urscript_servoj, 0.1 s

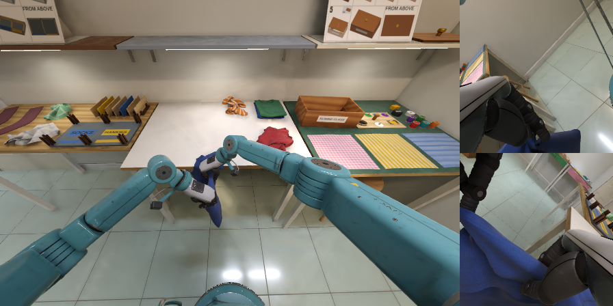R joints 72 -2 -83 42 96 -51 -54, 545 76 780, 0 0 -100, 8 100 0, 1, tips 16 33 125, 22 49 125, 9 50 126. L joints 38 30 -45 105 69 -78 -46, 407 80 809, 1 0 -100, 7 100 1, 0, tips -3 -51 118, 18 -29 115, 4 -57 130. Torso joints 283. Base. Head -1 46. Camera 159 -1 1339, 70 -1 -72, -2 -100 0
servoj([1.2632, -0.0376, -1.4414, 0.7322, 1.6808, -0.8830, -0.9498]) # right
rq_move(252) # right
set_thumb([0.016, 0.033, 0.125]) # right
set_index([0.022, 0.049, 0.125]) # right
set_middle([0.009, 0.050, 0.126]) # right
servoj([0.6718, 0.5205, -0.7788, 1.8315, 1.1963, -1.3590, -0.8040]) # left
rq_move(255) # left
set_thumb([-0.003, -0.051, 0.118]) # left
set_index([0.018, -0.029, 0.115]) # left
set_middle([0.004, -0.057, 0.130]) # left
set_torso([0.283])
set_base([0.000, 0.000, 0.0000])
set_head([-0.0172, 0.8005])

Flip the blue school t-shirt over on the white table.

servoj([1.2652, -0.0231, -1.4476, 0.7665, 1.6712, -0.8785, -0.9247]) # right
rq_move(255) # right
set_thumb([0.019, 0.069, 0.109]) # right
set_index([0.018, 0.027, 0.114]) # right
set_middle([0.005, 0.038, 0.119]) # right
servoj([0.6574, 0.5257, -0.7835, 1.8462, 1.1948, -1.3555, -0.8027]) # left
set_thumb([0.018, -0.071, 0.110]) # left
set_index([0.018, -0.029, 0.116]) # left
set_middle([0.005, -0.036, 0.118]) # left
set_base([0.000, 0.000, 0.0001])
